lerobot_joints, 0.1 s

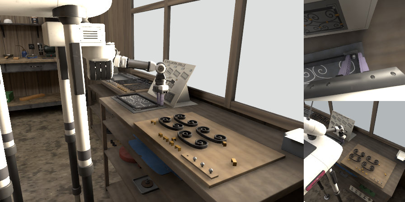R joints -79 91 98 107 92 81 -29, 679 208 32, 1 0 -100, 1 -100 0, 23. Torso joints 625. Base. Camera -26 -930 434, 47 84 -28, 87 -49 1
{"j1.pos": -78.6, "j2.pos": 91.3, "j3.pos": 98.3, "j4.pos": 106.8, "j5.pos": 91.6, "j6.pos": 80.9, "j7.pos": -28.9, "grip.pos": 21, "t1.pos": 624.7, "forward.pos": 0.0, "left.pos": 0.0, "turn_left.pos": 0.0}

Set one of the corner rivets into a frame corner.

{"j1.pos": -78.6, "j2.pos": 91.5, "j3.pos": 98.1, "j4.pos": 107.0, "j5.pos": 91.4, "j6.pos": 81.1, "j7.pos": -28.9, "grip.pos": 22, "t1.pos": 624.7, "forward.pos": 0.0, "left.pos": 0.1, "turn_left.pos": 0.0}
